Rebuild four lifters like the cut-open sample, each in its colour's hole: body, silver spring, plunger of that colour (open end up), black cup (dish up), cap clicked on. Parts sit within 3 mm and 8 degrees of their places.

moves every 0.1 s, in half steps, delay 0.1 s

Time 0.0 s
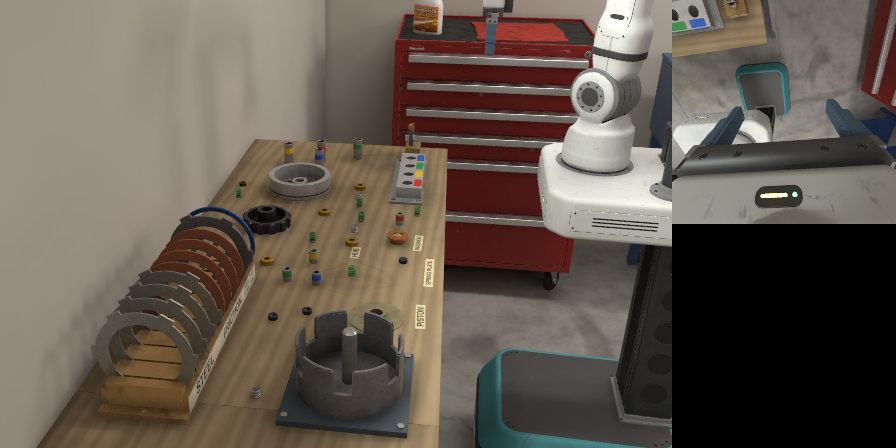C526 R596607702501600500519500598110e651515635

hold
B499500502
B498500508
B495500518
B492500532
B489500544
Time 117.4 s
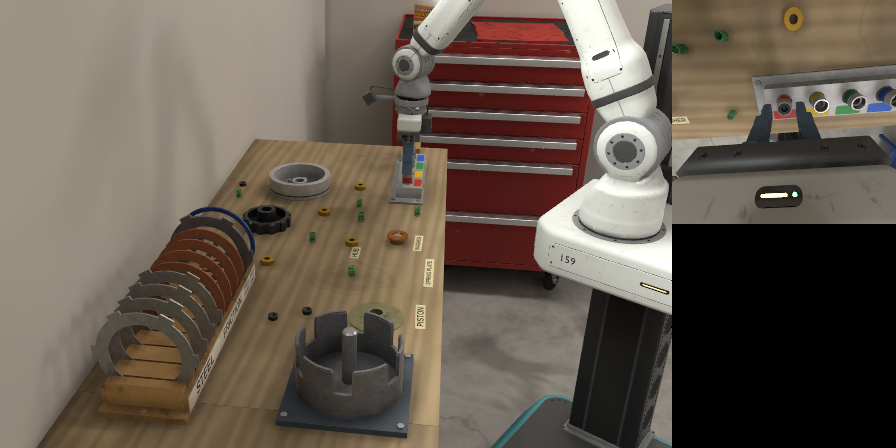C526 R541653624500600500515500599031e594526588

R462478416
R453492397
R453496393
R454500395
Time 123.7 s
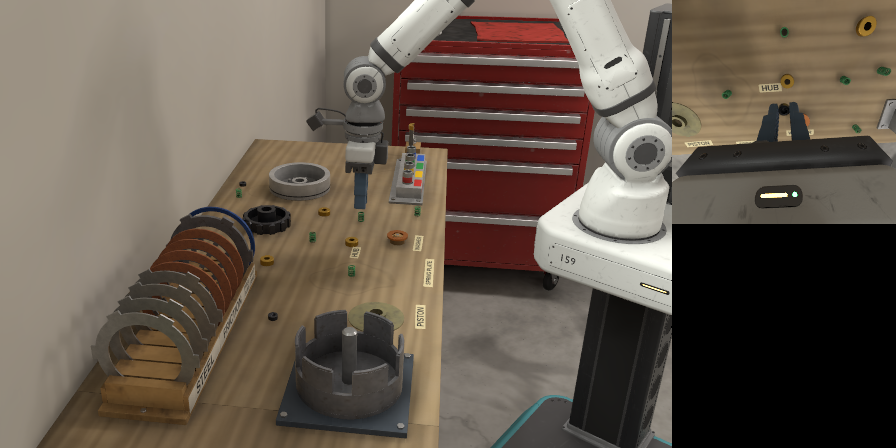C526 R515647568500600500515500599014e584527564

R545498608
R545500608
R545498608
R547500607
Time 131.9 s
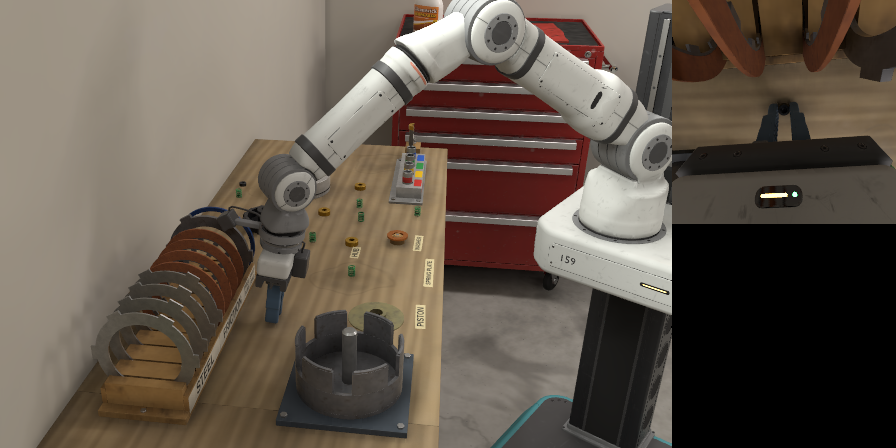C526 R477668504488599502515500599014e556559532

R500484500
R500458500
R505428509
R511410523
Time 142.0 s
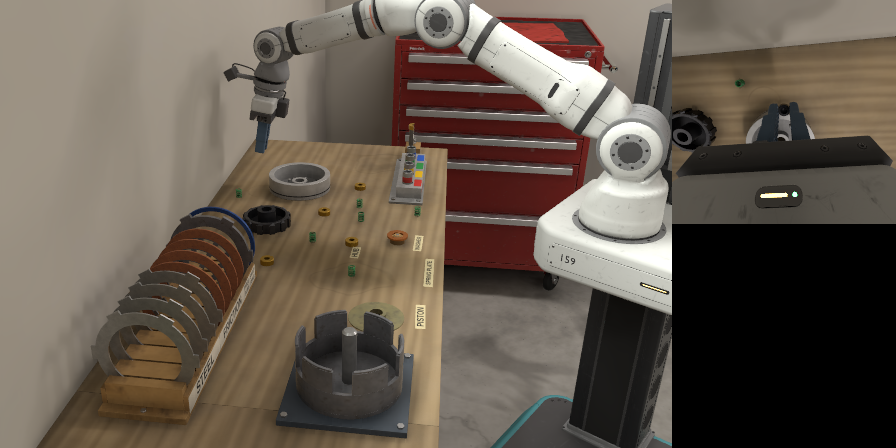C526 R465648642484599502515500599014e555566601

R609500524
R609500524
R610500525
R610500525
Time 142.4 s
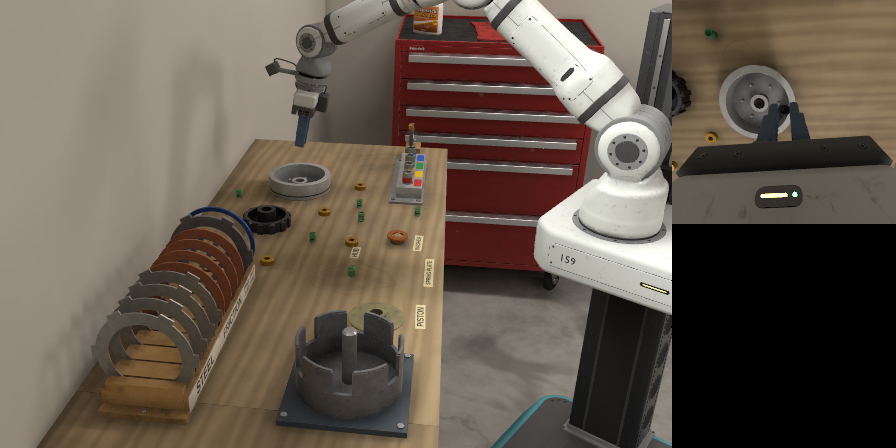C526 R486647647484599502515500599014e568550602

R609500524
R608500525
R608500525
R610500525
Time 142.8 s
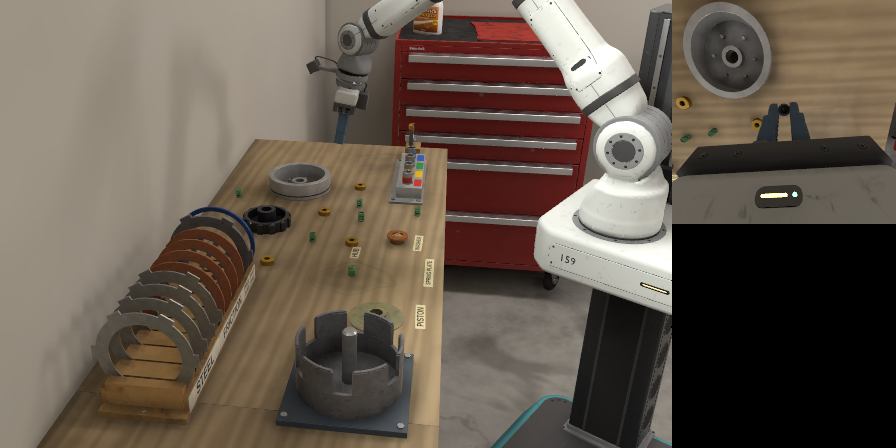C526 R508647652484599502515500599014e580540603

R609500524
R610500525
R608500525
R599498523
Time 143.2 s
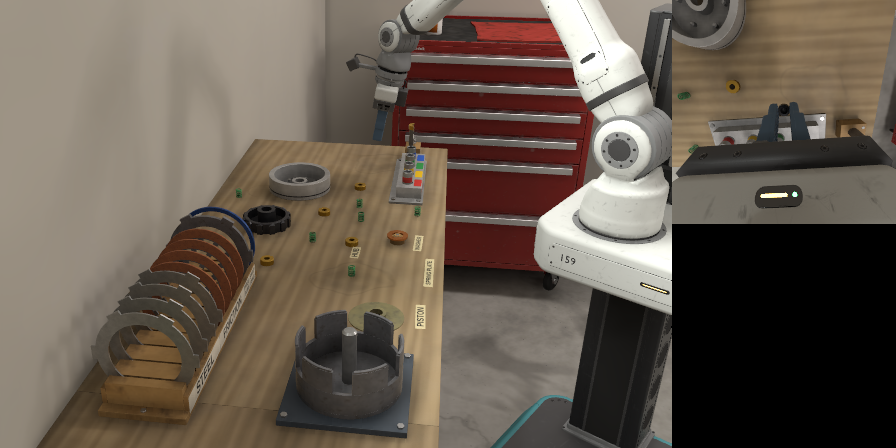C526 R530647657484599502515500599014e592533604

R583500518
R555500511
R525500506502500499500
hold
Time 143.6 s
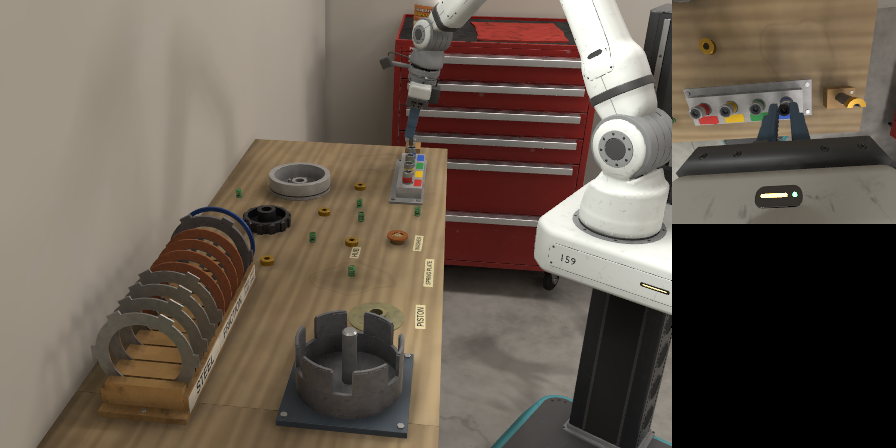C526 R547647661484599502515501599014e600530604

hold
hold
hold
R500512500
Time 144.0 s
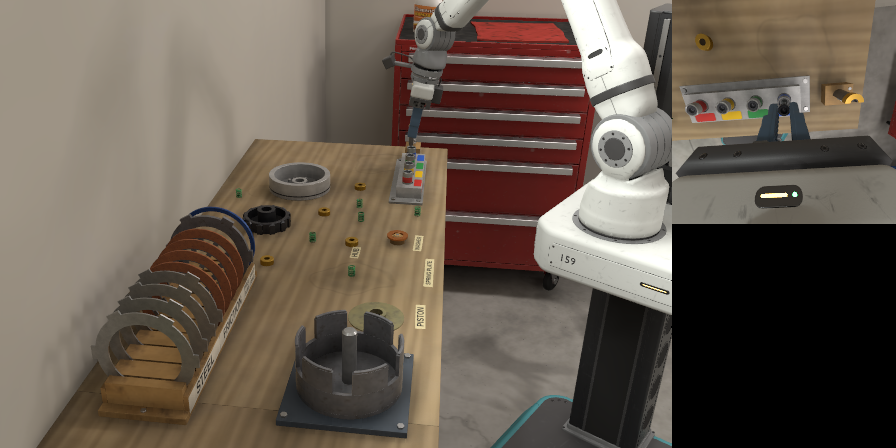C526 R548647662484599503515500599014e601530604

R500526500
R502532499
R500524500
R502518499
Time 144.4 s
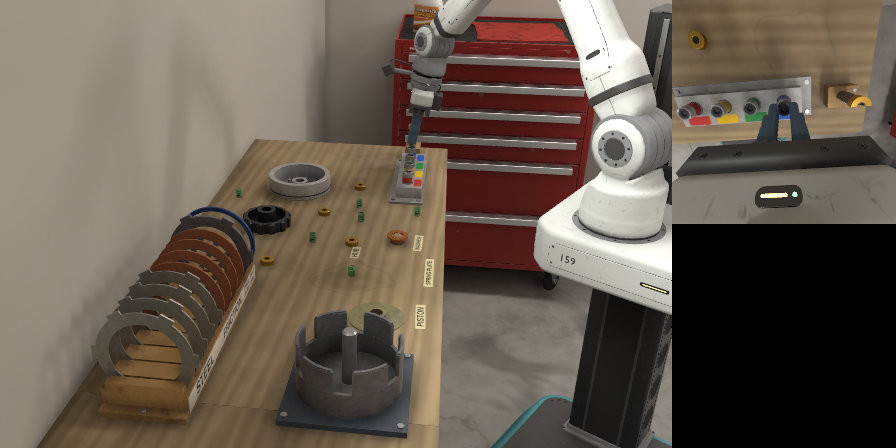C526 R548652662484599502515500599014e599531606

R500514500
hold
hold
hold
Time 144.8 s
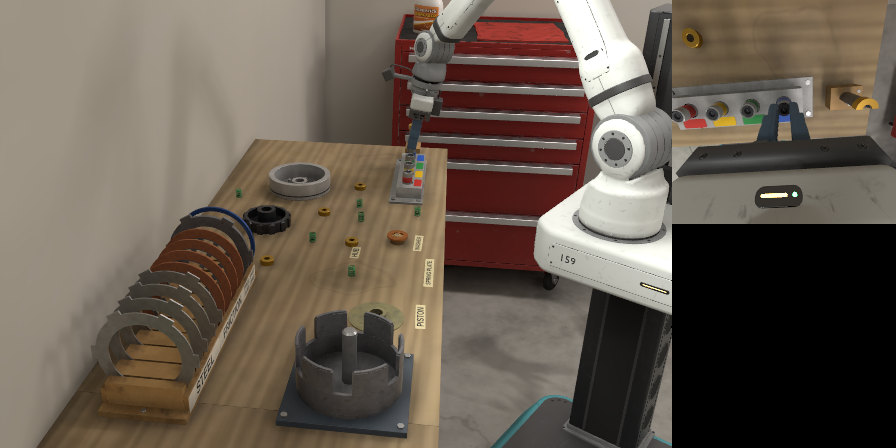C526 R548654662484599502515500599014e598532607

R500500500500500500525
hold
hold
hold
hold
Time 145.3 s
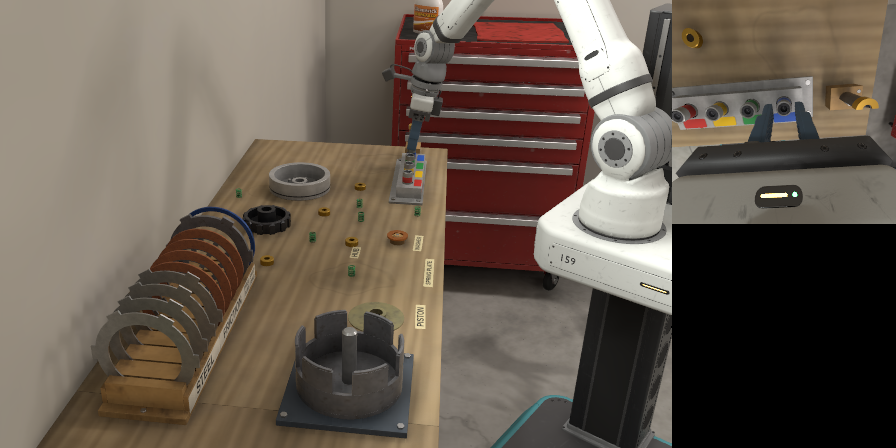C526 R548654662484599502515500599033e598532607

hold
R496490498
R490472492
R472464477501500497500
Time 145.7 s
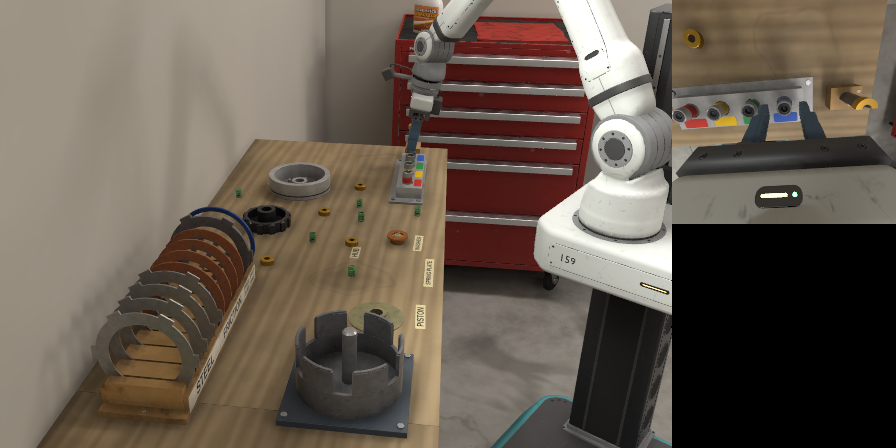C526 R547653661484599502515500599039e599532607

R450472455499500494500
R429486439498500489500
R422494435497500488500
R423500432498500489500
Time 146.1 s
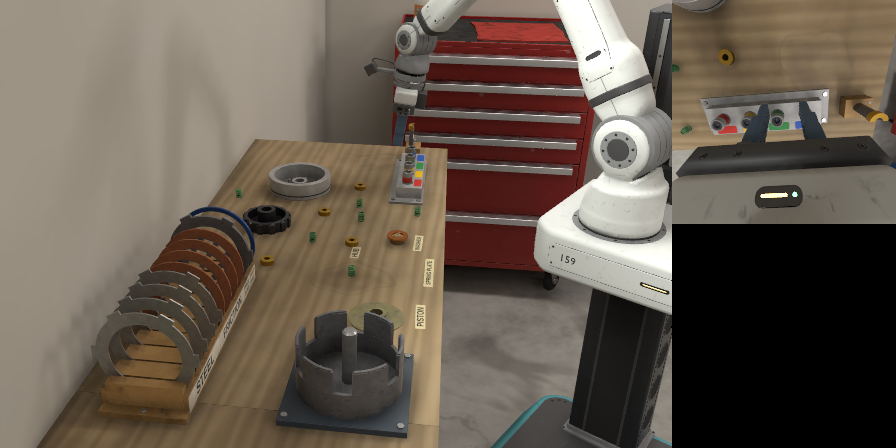C526 R539648654488599502515500599039e596530601

R424506434497500490500
R427520436497500490500
R434538444498500489500
R450554455498500492500
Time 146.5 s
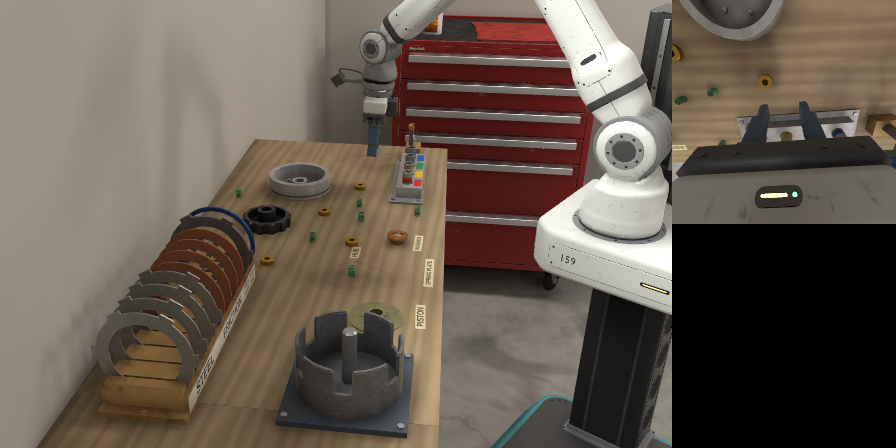C526 R522650639497600501515500599039e586534597

R470558473
R489544490
R496522498500500500500
hold
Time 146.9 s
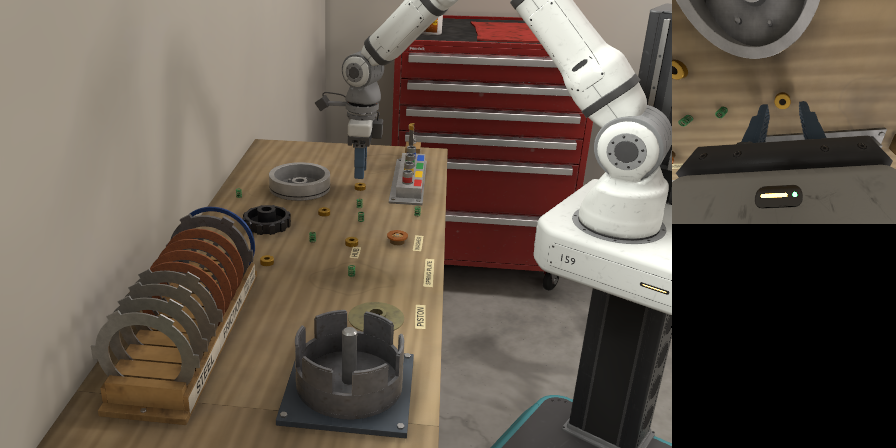C526 R517660634500600500515500599039e577540597

hold
hold
R502518499
R502536499
R502540499
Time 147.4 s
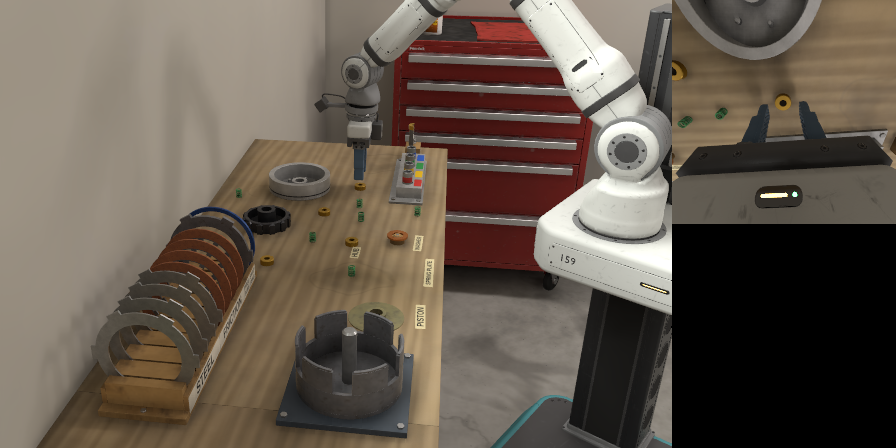C526 R517661634500600500515500599039e576541598

R502528499
R502514499
hold
hold
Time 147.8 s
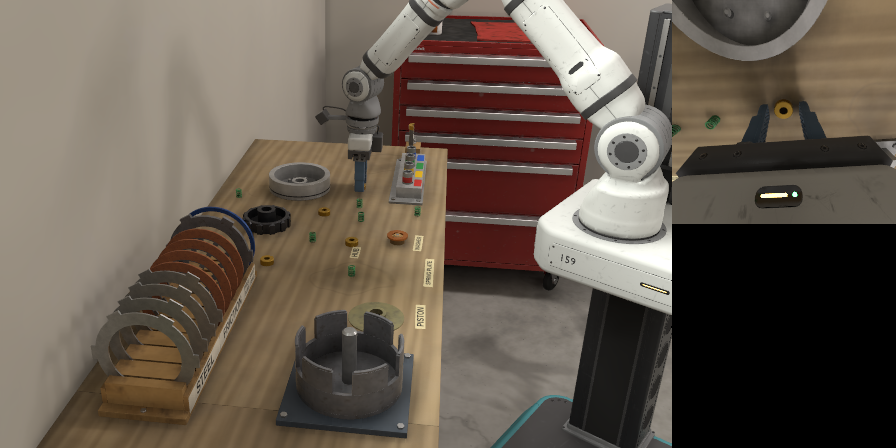C526 R517667634500600500515500599039e573543599

hold
R500500500500500500461
hold
hold
hold
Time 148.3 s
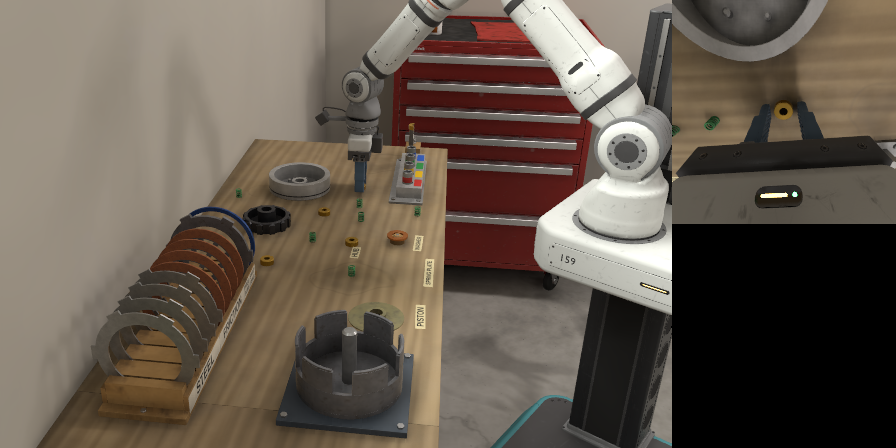C526 R517668634500600500515500599031e573543599

hold
hold
R500496500
R500476500
R502452499
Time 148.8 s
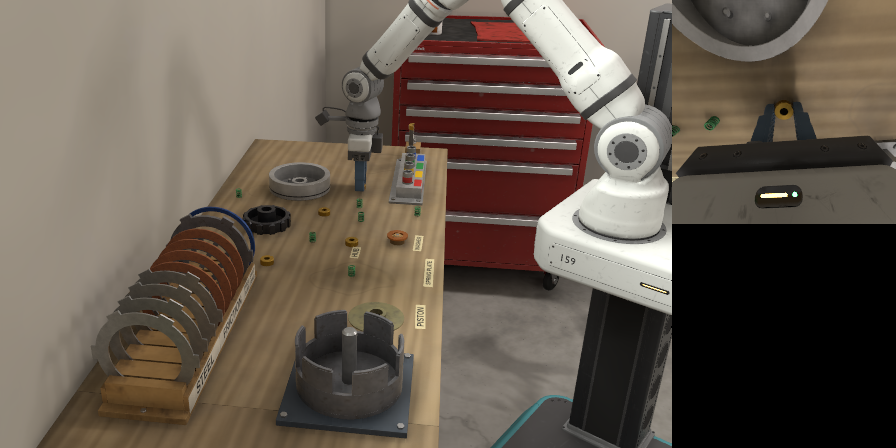C526 R517668634500600500515500599024e573543599

R507426496
R518414492
R542422485
R566442475
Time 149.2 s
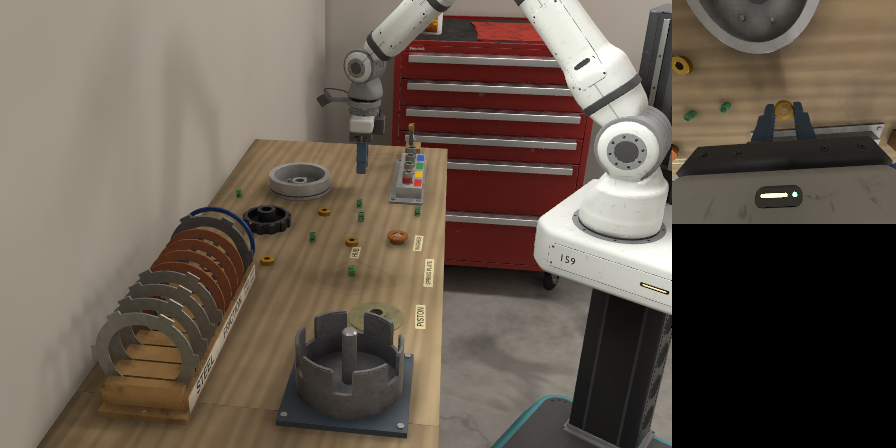C526 R518655633500600500515500599024e580537595

R587468467
R591488465
R579498469
R560500476
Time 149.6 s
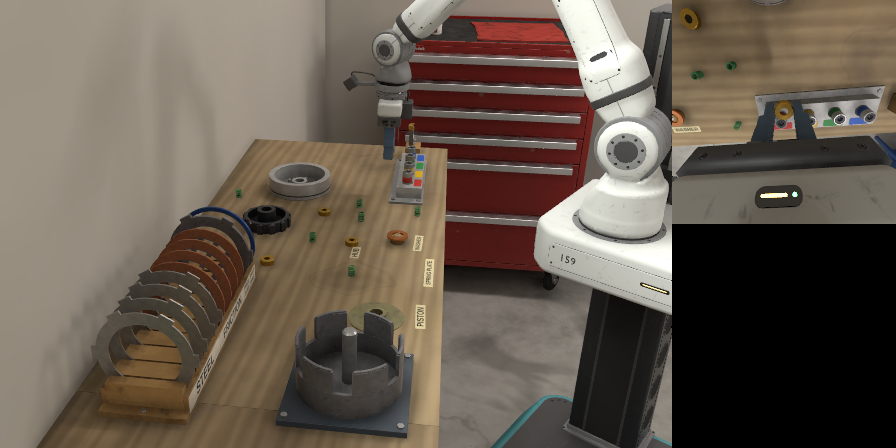C526 R534647628499600500515500599024e593527589

R534500487
R513502495
hold
hold
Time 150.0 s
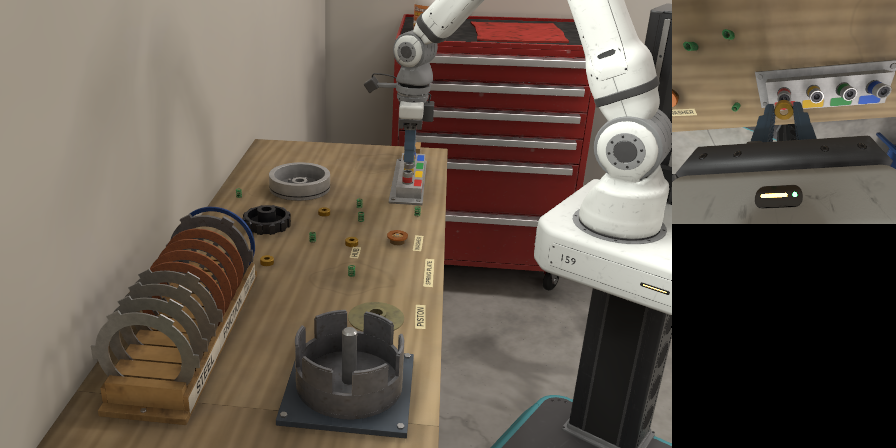C526 R542647625500600500515500599024e598524586

hold
R500512500
R498524501
R498530501
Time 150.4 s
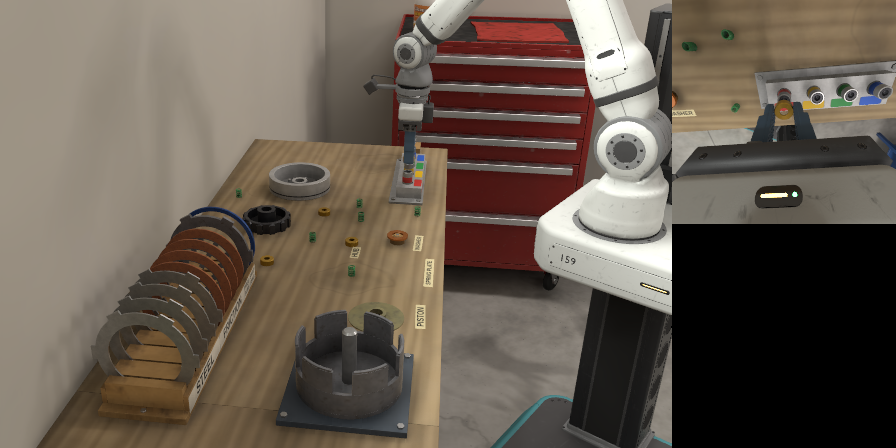C526 R542649625500600500515500599024e597524587

R500526500
R500518500
R500514500
R500512500
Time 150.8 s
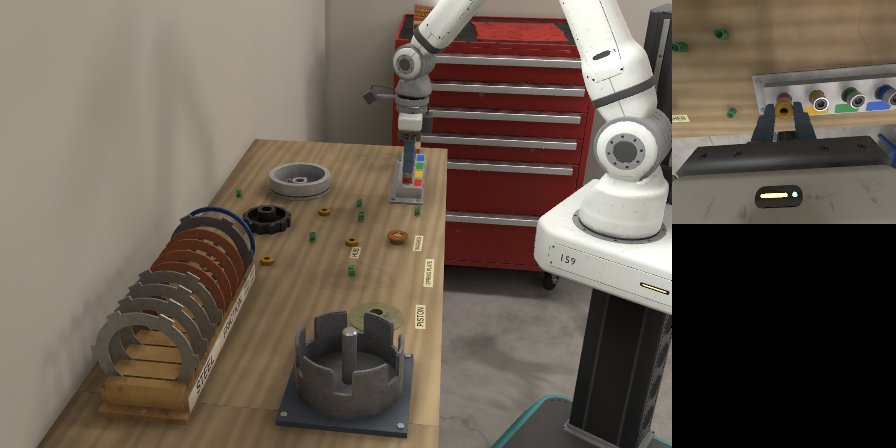C526 R542653625500600500515500599024e594526589

R500514500
R500518500
R500522500
R500520500
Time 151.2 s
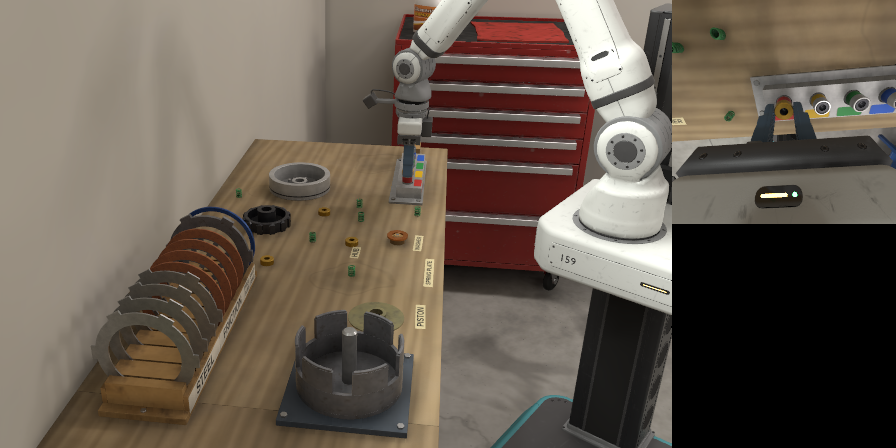C526 R542655625500600500515500599024e593527590

hold
R502518499
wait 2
R502502499
R502490499
R500488500
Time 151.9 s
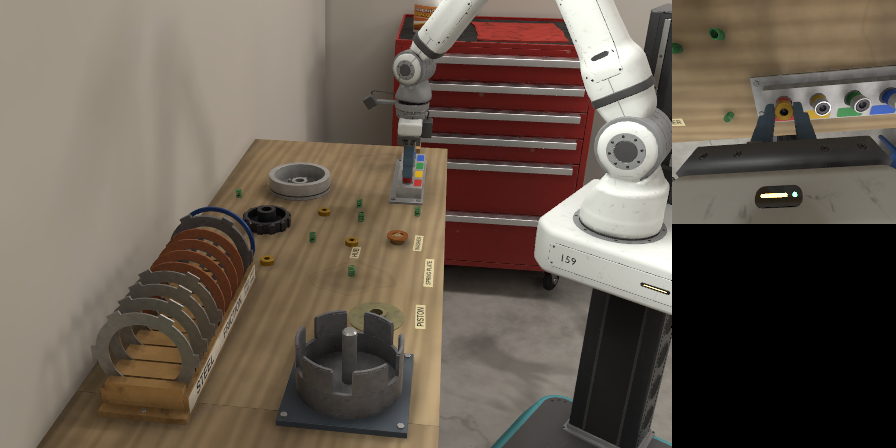C526 R542656625499600500515500599024e593527590

hold
hold
R500498500
hold
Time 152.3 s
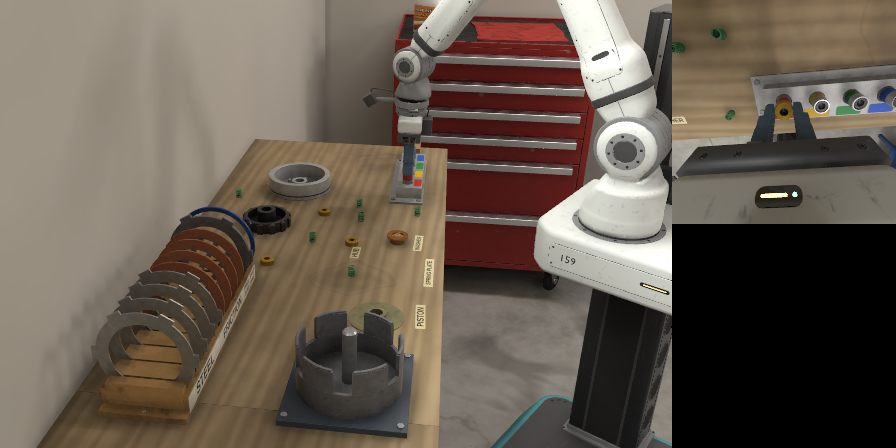C526 R542655625500600500515500599024e594527589

hold
hold
R500504500
R500508500
R500508500
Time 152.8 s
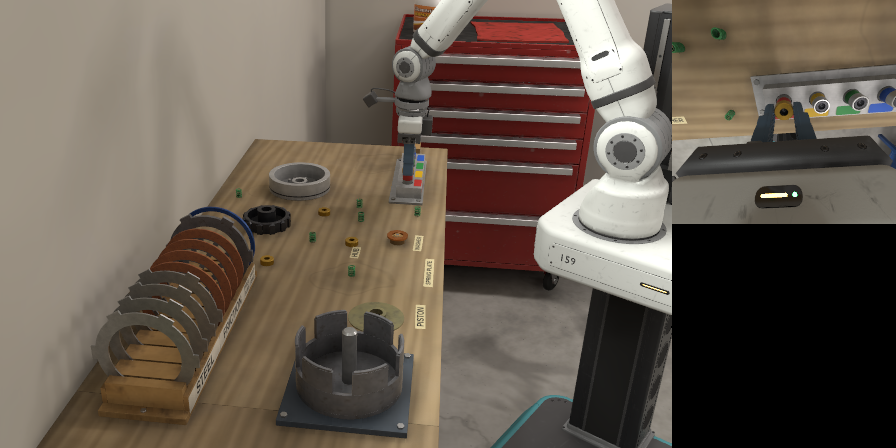C526 R542655625500600500515500599024e593527589

hold
hold
hold
R500500500500500500515
hold
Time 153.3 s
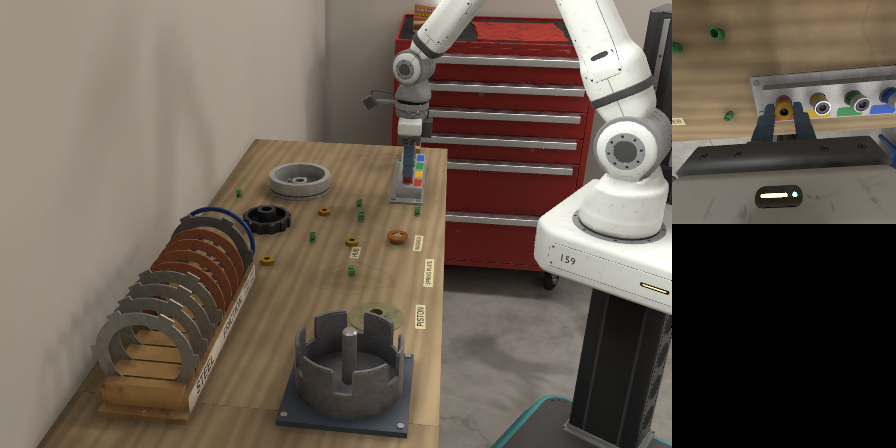C526 R542656625500600500515500599024e593527590

hold
hold
R496486498
R490462494
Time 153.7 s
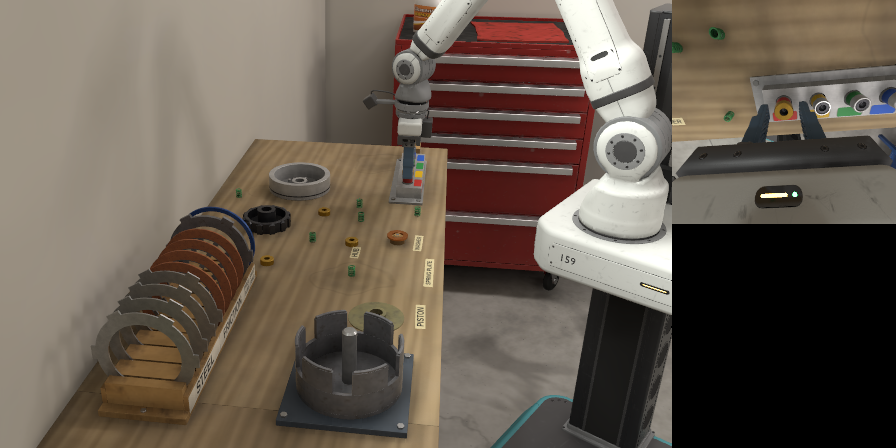C526 R542656625500600500515500599039e593527590

R467452483
R432462464
R402482449
R390494444
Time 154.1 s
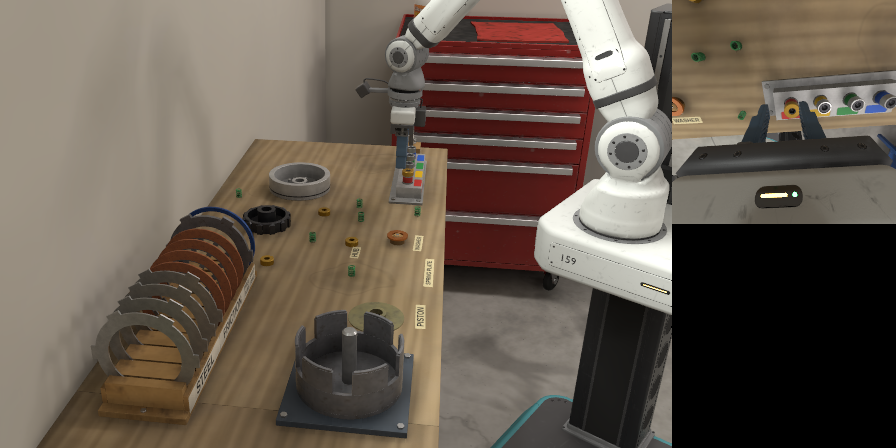C526 R536648621500600500515500599039e593526586

R392500443
R393502445
R396514445
R400532448
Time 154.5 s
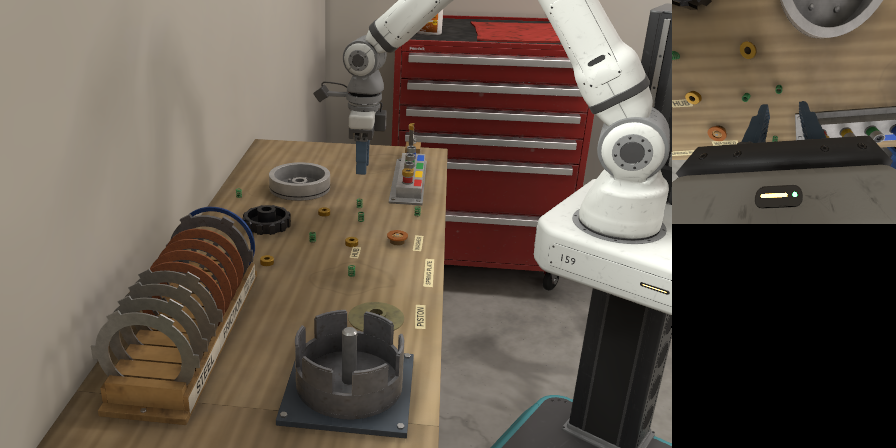C526 R514648610501600500515499599039e582531583

R420550459
R448562475
R478554490
hold
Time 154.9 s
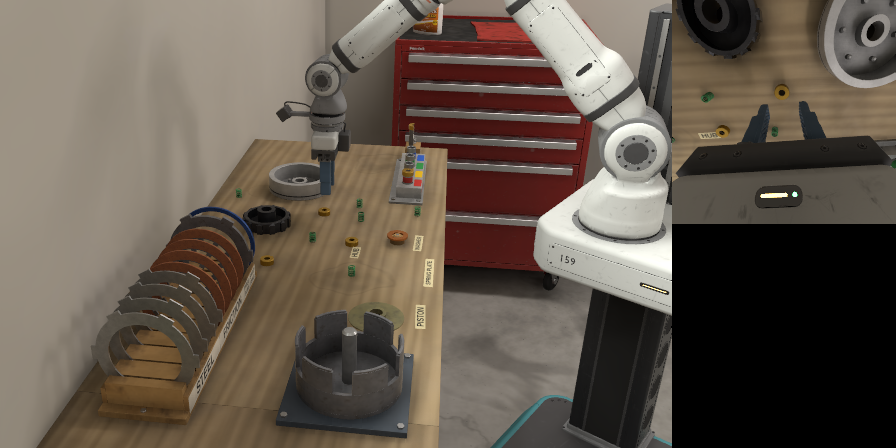C526 R498656601501600500515499599039e568541581

R500506500
hold
hold
R499520503
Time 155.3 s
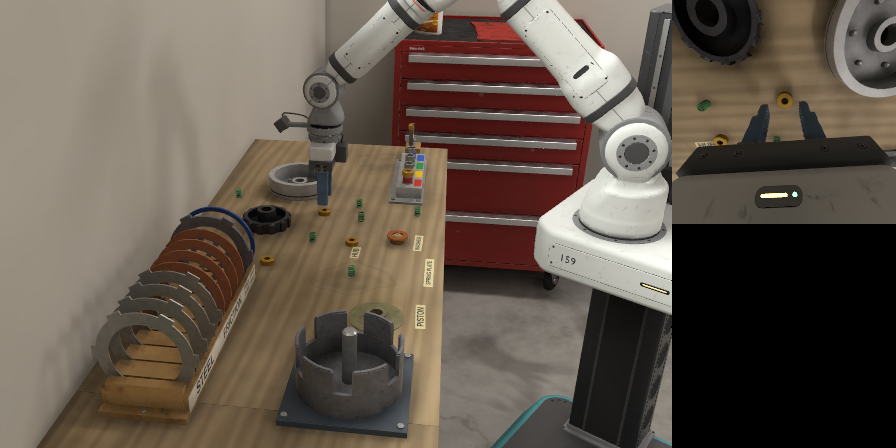C526 R497660601500600500515500599039e566542581

R499538503
R499542503
R498528501
R500514500
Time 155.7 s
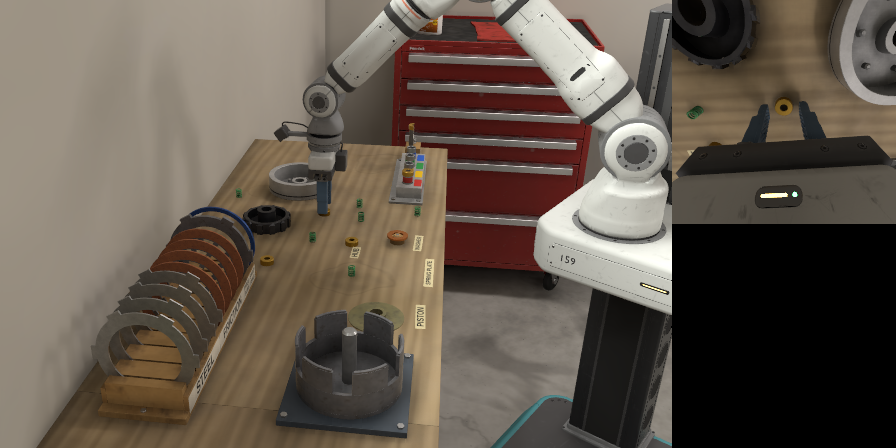C526 R497665601500600500515500599039e564545582

hold
hold
hold
hold
hold
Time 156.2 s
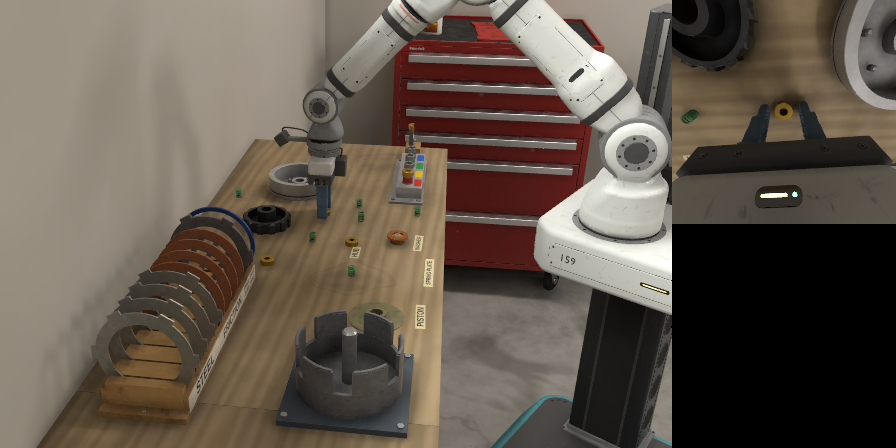C526 R497668601500600500515500599039e563546582

R500500500500500500461
hold
hold
hold
hold
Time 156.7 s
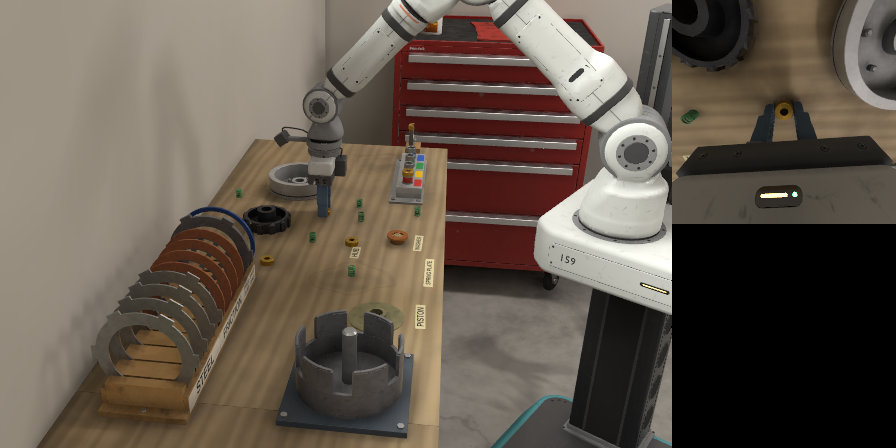C526 R497668601500600500515500599025e563546582

hold
R500484500
R500458500
R509428507
R524410516
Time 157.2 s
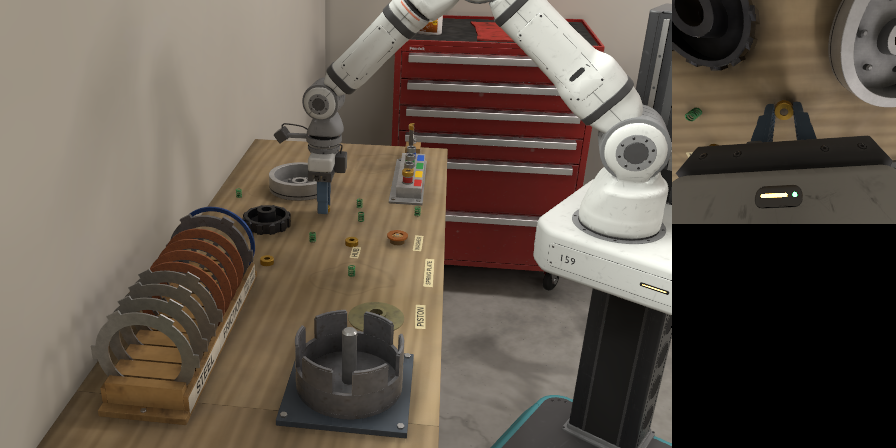C526 R497664601500600500515500599024e565544582

R545414534
R570438552
R587468565
R593488571
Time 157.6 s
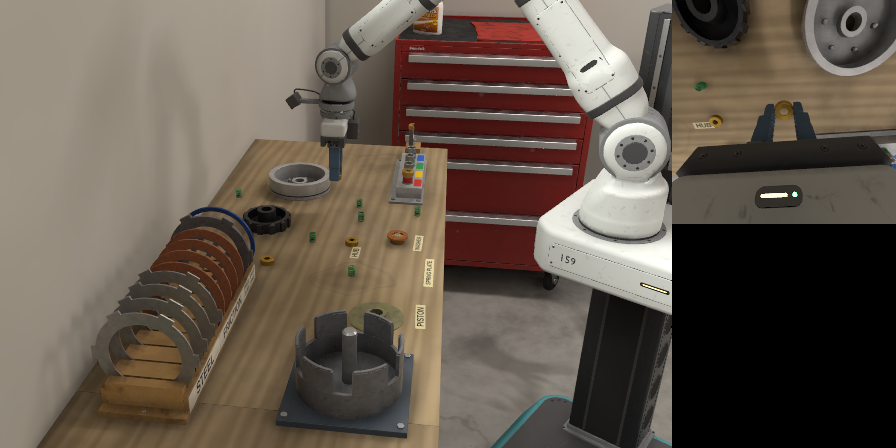C526 R505649607500600500515500599024e576535582

R596496571
R596500571
R596500571
R596500571
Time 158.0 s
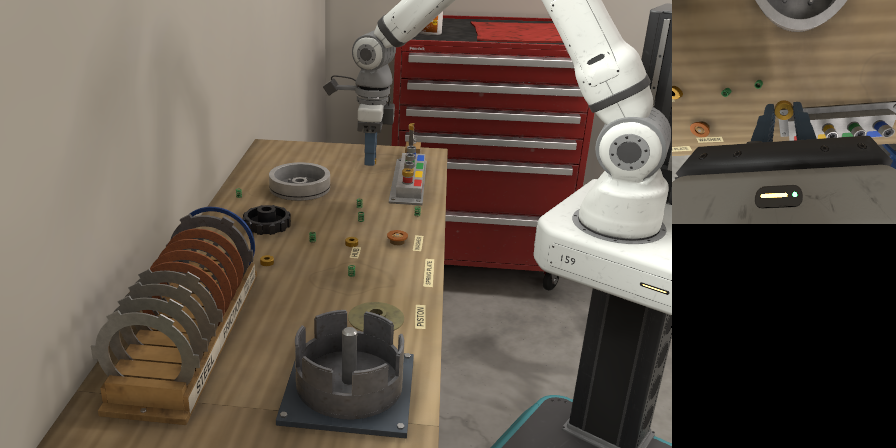C526 R524647622499600500515500599024e587529587

R587500565
R574500554
R549500536
R523500519
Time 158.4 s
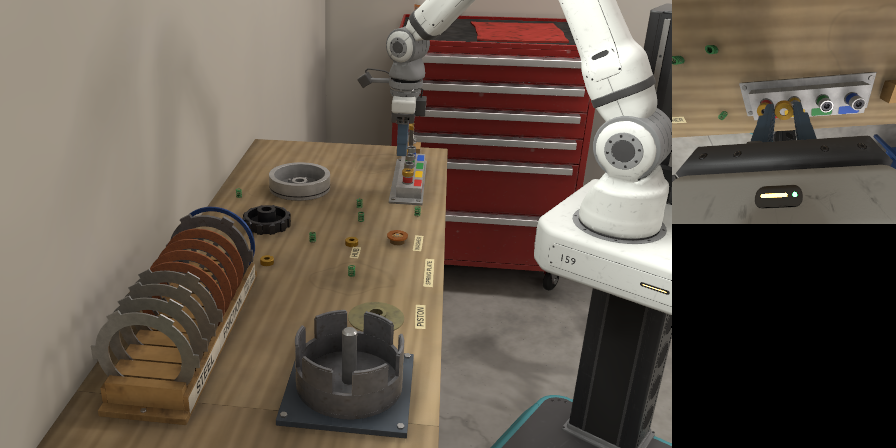C526 R539647634499600500515500599024e596527592

hold
hold
R499500498
R499502498
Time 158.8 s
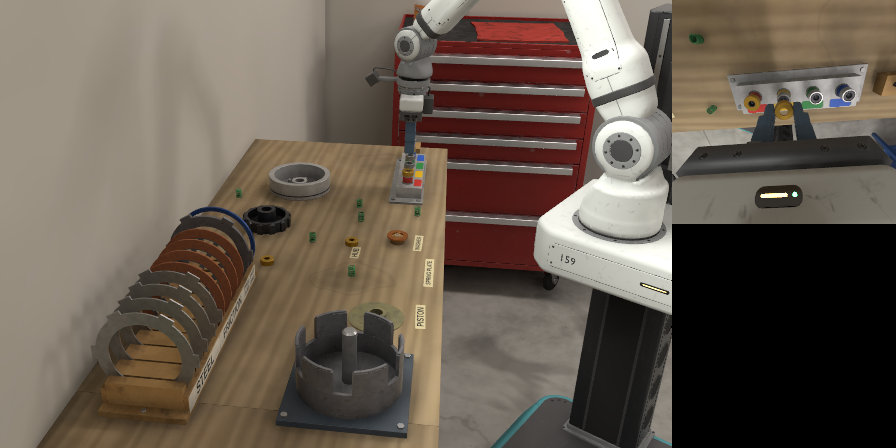C526 R544647637500600500515500599024e597526593

R500512500
R500526500
R502530499
R502524499
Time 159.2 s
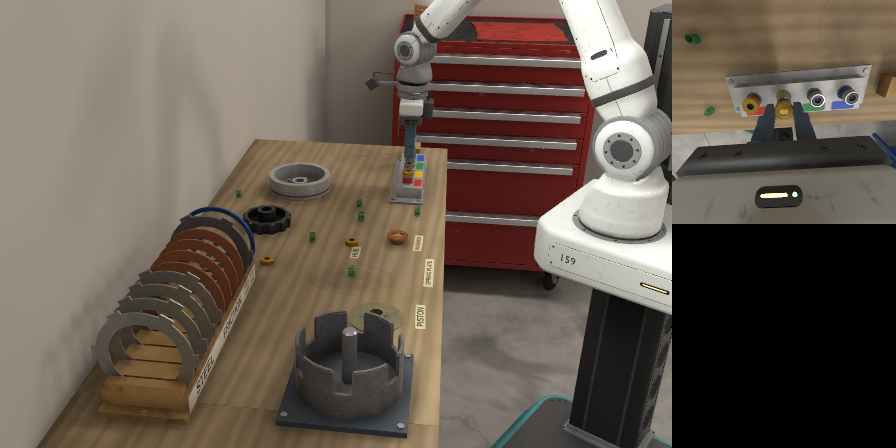C526 R544650637500600500515500599024e596527594

R500518500
R500514500
R500514500
R500514500
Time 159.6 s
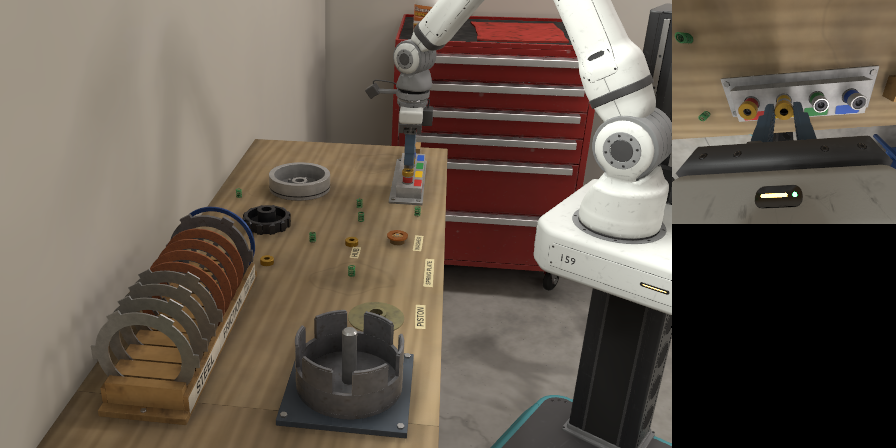C526 R544654637500600500515500599024e594529595

R500518500
R500520500
R500522500
hold
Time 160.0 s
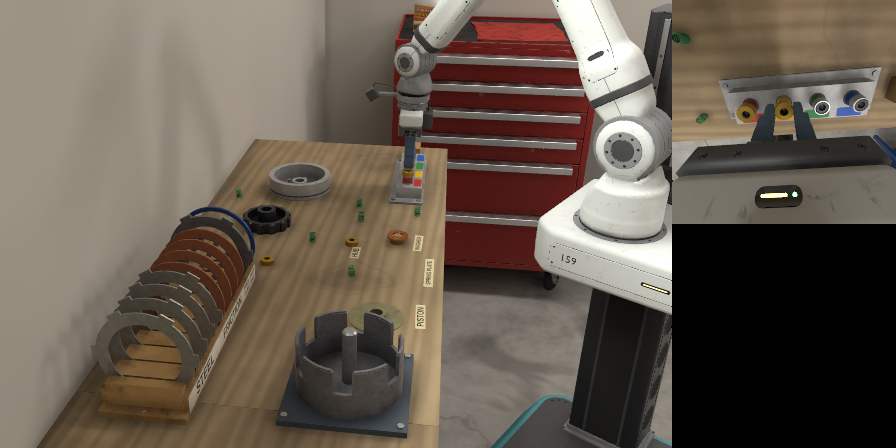C526 R544656637499600500515500599024e593529596

hold
hold
R502504499
R502492499
R502490499
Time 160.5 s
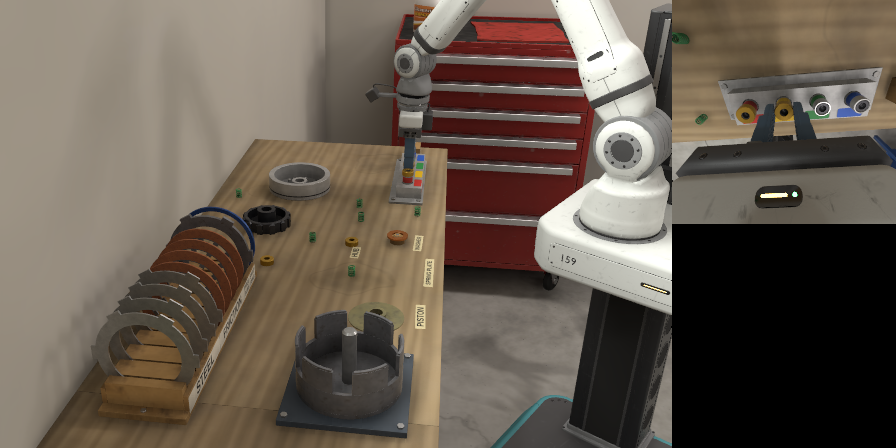C526 R544656637500600500515500599024e593530596

hold
R500496500
hold
hold
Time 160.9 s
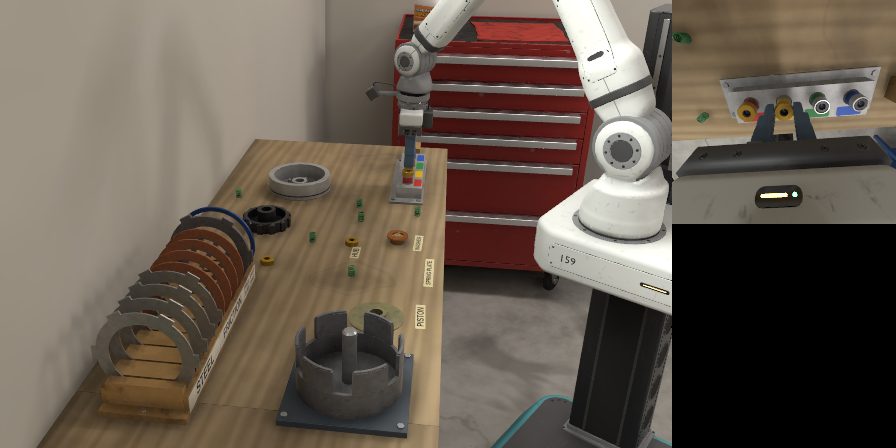C526 R544655637500600500515500599024e593529596

hold
R500504500
R500508500
R500508500
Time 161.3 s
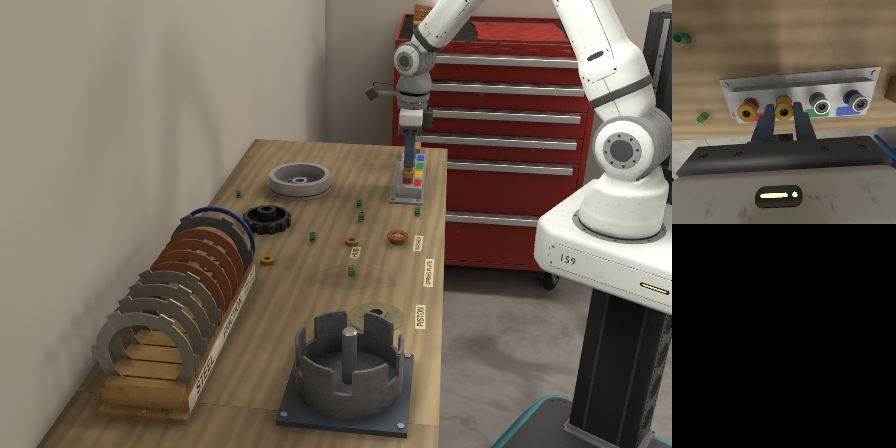C526 R544655637500600500515500599024e593529596

hold
hold
R500500500500500500515
hold
hold
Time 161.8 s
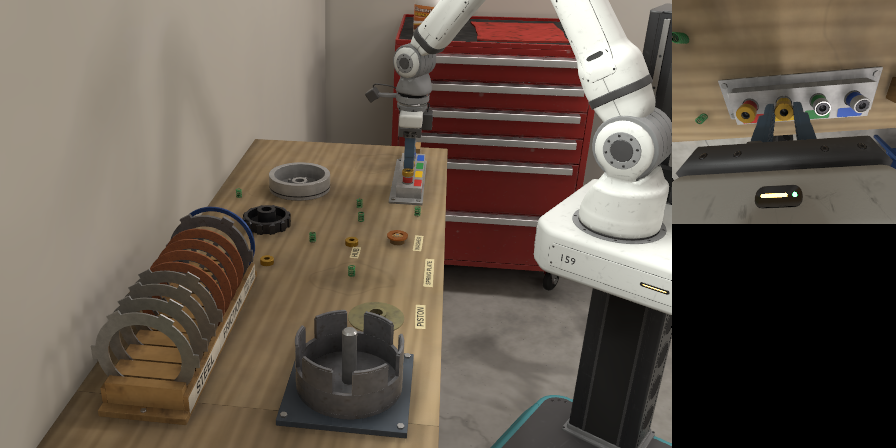C526 R544656637500600500515500599024e593530596

hold
hold
hold
R499496498
R500476496
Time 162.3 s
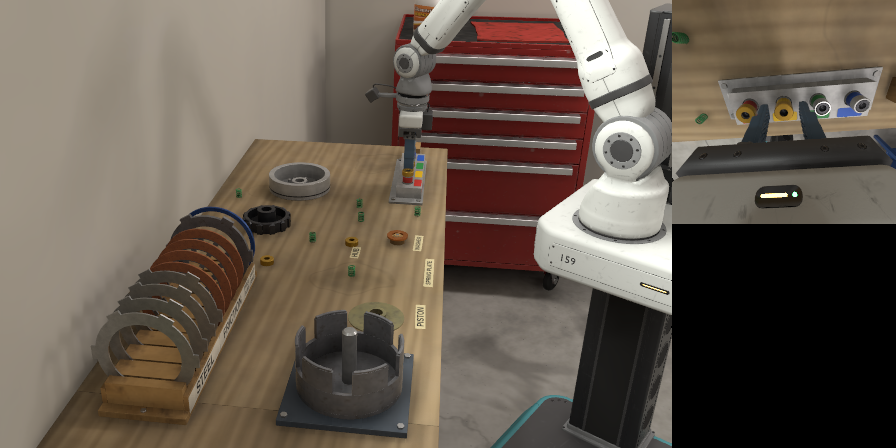C526 R544656637500600500515500599039e593530596

R495456487
R480456458
R462470425
R451486406
